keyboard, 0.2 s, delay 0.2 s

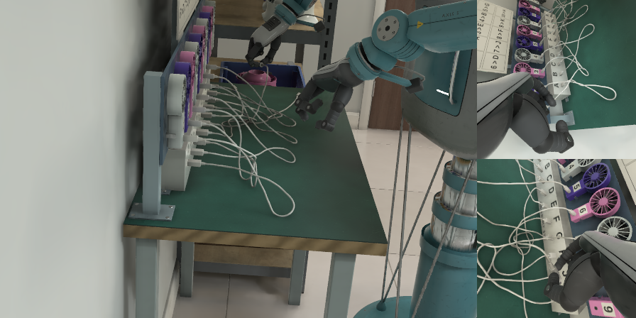R 79 474 1756, -18 96 23, -77 1 -64, 1, tips 18 35 106, 19 57 108, 7 45 62. L 146 404 1123, -43 87 -24, 48 -1 -88, 18, tips 17 -24 106, 17 -70 108, 7 -44 75. Base. Camera 605, 2 39 92, 100 -6 0

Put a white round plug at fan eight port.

R> a10 r2 w2 i1 q8 j1 x1 L> x1
